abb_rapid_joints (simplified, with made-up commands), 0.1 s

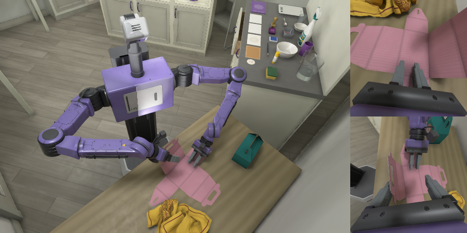R joints 106 41 79 114 103 56 -73, 426 27 973, -2 64 -77, 84 43 33, 85. L joints 94 75 65 126 85 33 -30, 449 149 840, 32 -64 -70, -90 -44 -1, 24. Torso joints 683. Base. Camera 867 -152 1916, -55 24 -80, 37 93 3
T_ROB_R: MoveAbsJ [106.4,40.6,78.6,114.4,103.0,55.9,-73.1], v10, fine, tool0;
T_ROB_R: g_MoveTo 84.6;
T_ROB_L: MoveAbsJ [93.6,74.9,65.2,126.5,84.9,32.8,-30.0], v10, fine, tool0;
T_ROB_L: g_MoveTo 24.2;
Set_torso [682.9];
Set_base [0.0,0.0,0.0];

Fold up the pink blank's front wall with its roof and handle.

T_ROB_R: MoveAbsJ [103.9,28.4,79.8,94.4,107.9,64.8,-82.8], v800, fine, tool0;
T_ROB_L: MoveAbsJ [93.4,74.4,64.9,126.0,84.8,32.9,-30.0], v30, fine, tool0;
